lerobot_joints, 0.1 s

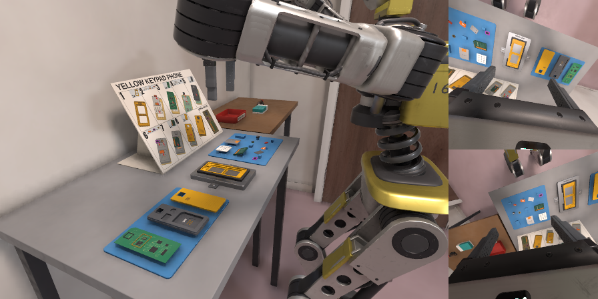R joints 131 44 -97 115 -54 97 -99, 327 -147 313, 0 0 -100, 16 99 0, 110. L joints 105 37 -80 108 -73 104 -106, 385 122 255, 0 0 -100, 0 100 0, 110. Torso joints 394. Base. Camera 157 700 362, 33 -86 -39, -93 -35 -2
{"right_j1.pos": 131.2, "right_j2.pos": 43.5, "right_j3.pos": -96.6, "right_j4.pos": 115.0, "right_j5.pos": -53.7, "right_j6.pos": 97.3, "right_j7.pos": -98.9, "right_grip.pos": 100, "left_j1.pos": 104.6, "left_j2.pos": 36.9, "left_j3.pos": -80.2, "left_j4.pos": 108.1, "left_j5.pos": -72.7, "left_j6.pos": 103.6, "left_j7.pos": -105.6, "left_grip.pos": 100, "t1.pos": 394.1, "forward.pos": 0.0, "left.pos": 0.0, "turn_left.pos": 0.0}

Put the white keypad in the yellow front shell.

{"right_j1.pos": 124.4, "right_j2.pos": 40.7, "right_j3.pos": -95.8, "right_j4.pos": 111.6, "right_j5.pos": -60.1, "right_j6.pos": 95.6, "right_j7.pos": -86.5, "right_grip.pos": 100, "left_j1.pos": 104.6, "left_j2.pos": 36.9, "left_j3.pos": -80.2, "left_j4.pos": 108.0, "left_j5.pos": -72.7, "left_j6.pos": 103.6, "left_j7.pos": -105.7, "left_grip.pos": 100, "t1.pos": 393.6, "forward.pos": -0.3, "left.pos": 0.0, "turn_left.pos": 0.0}
